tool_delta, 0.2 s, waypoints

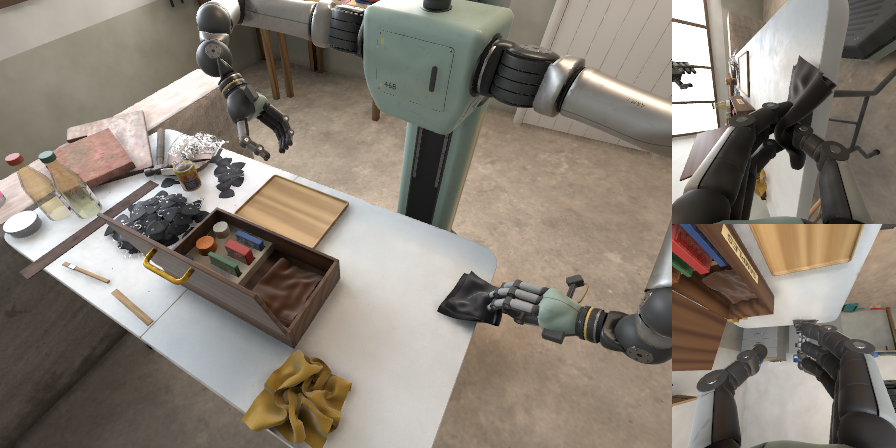R -164 488 682, 52 66 -54, 67 7 74, 38, tips 0 -29 145, 23 28 147, 0 27 147, -23 28 146. L 307 670 380, -67 46 58, 40 89 -24, 0, tips 0 9 146, 23 2 146, 0 -9 149, -23 3 145. Base. Camera 729, -3 74 67, 100 4 0

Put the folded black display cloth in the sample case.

R500500500500500500501t500499500i500500500m500501500r500500500 L499483494487504500499t500486493i500504498m500514494r500502499
